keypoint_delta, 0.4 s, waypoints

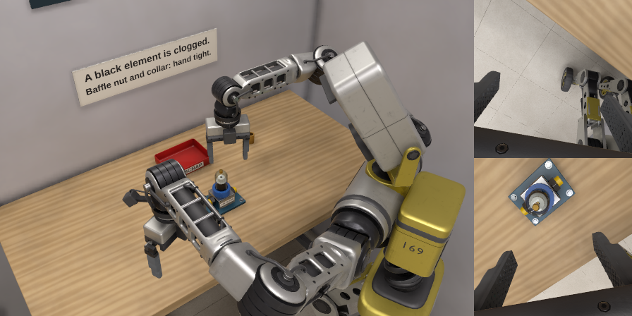R -20 833 989, 1 100 0, 99 -1 16, 83. L -126 791 627, 0 100 0, 53 0 85, 110. Base. Camera 1047, 0 65 76, 100 -1 0

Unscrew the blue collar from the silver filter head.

R472537503505500543491501457 L500500500 B500500500
